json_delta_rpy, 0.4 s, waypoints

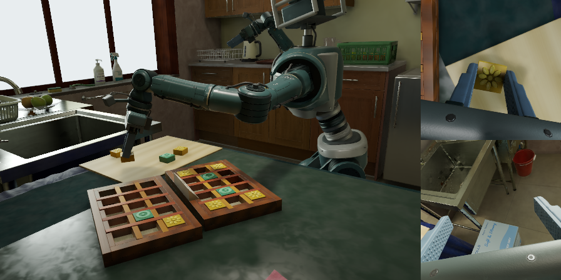R 401 -317 351, 84 16 -51, 12 -99 -11, 110. L 500 559 89, 31 18 -93, 53 -85 1, 36. Base. Camera -9 1340 391, 30 -91 -30, -95 -30 -4

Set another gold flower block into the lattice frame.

{"right": {"position": {"x": 0.0, "y": 0.0, "z": -0.1}}, "left": {"position": {"x": -21.9, "y": 101.2, "z": -1.3}, "rotation": {"roll": 0.1, "pitch": 0.0, "yaw": 7.0}, "grip": 0.00}, "base": {"forward": -0.1, "left": -0.1, "turn_left": 0.0}}
